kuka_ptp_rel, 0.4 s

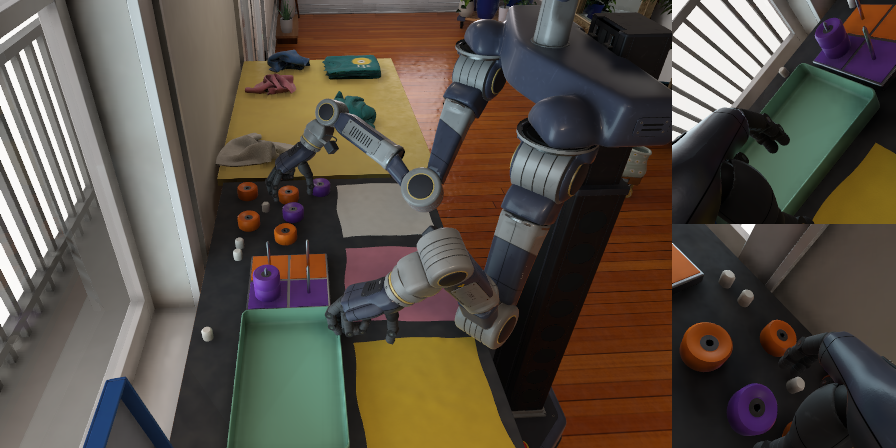R joints -43 46 74 99 -17 -85 -51, 531 -217 79, 0 0 -100, 98 20 0, 76, tips 15 1 124, 24 92 125, 6 93 125, -10 40 65, -21 39 60. L joints 42 25 -2 116 37 -115 -37, 398 339 153, 0 0 -100, -94 35 0, 75, tips 14 -2 124, 24 -91 126, 6 -92 125, -10 -40 66, -21 -39 60. Torso joints 555. Base. Camera 484 958 848, -5 -80 -60, -100 6 0

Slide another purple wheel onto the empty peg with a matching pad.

R: PTP_REL {A1 -0.64, A2 -1.72, A3 1.20, A4 -1.11, A5 1.62, A6 2.07, A7 0.06}
R: GRIP(76.6)
L: GRIP(74.1)
